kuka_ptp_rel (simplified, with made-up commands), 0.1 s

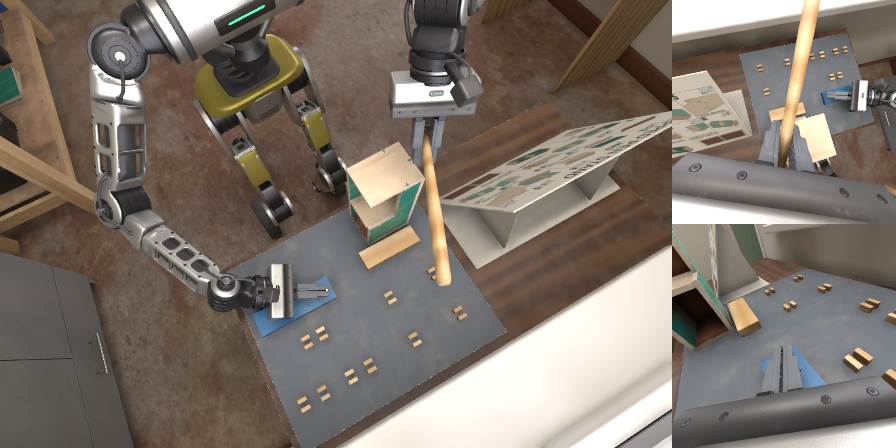R joints 28 40 -37 80 -74 43 -68, 542 -152 42, 45 79 -42, 87 -49 -1, 1. L joints 98 34 -71 96 -94 90 30, 509 90 334, 37 -24 -90, -54 -84 0, 12. Torso joints 392. Base. Camera 686 -160 806, -32 15 -94, 56 83 -6

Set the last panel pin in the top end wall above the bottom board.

R: PTP_REL {A1 0.64, A2 1.06, A3 -0.21, A4 1.89, A5 -0.53, A6 -0.14, A7 2.27}
R: GRIP(0.0)
L: PTP_REL {A1 0.03, A2 0.11, A3 0.05, A4 0.20, A5 0.03, A6 0.03, A7 0.09}
L: GRIP(0.0)
